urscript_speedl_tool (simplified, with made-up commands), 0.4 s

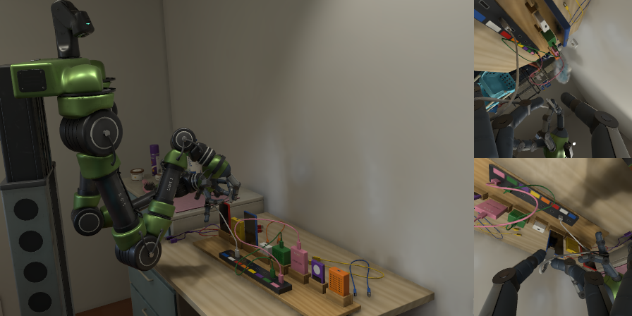R -53 482 1552, 27 91 32, -91 13 39, 55, tips 0 -19 148, 12 104 128, -12 3 140. L -61 519 1660, 58 24 -78, 70 -65 31, 65, tips 0 20 145, 12 -103 129, -12 -21 146. Base. Camera 748, -1 23 97, 100 5 0

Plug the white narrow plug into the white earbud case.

right: speedl(in_tool([-0.049, -0.100, 0.070, 0.22, -0.16, 0.30]), a=5)
right: rq_move(178)
right: set_thumb([0.000, -0.023, 0.011])
right: set_index([0.000, 0.000, 0.000])
right: set_middle([0.000, 0.000, 0.000])
left: speedl(in_tool([0.127, 0.189, 0.056, 0.27, 0.22, -0.65]), a=5)
left: rq_move(122)
left: set_thumb([0.000, 0.000, 0.000])
left: set_index([0.000, 0.000, 0.000])
left: set_middle([0.000, 0.000, 0.000])
set_base([0.000, 0.000, 0.000])
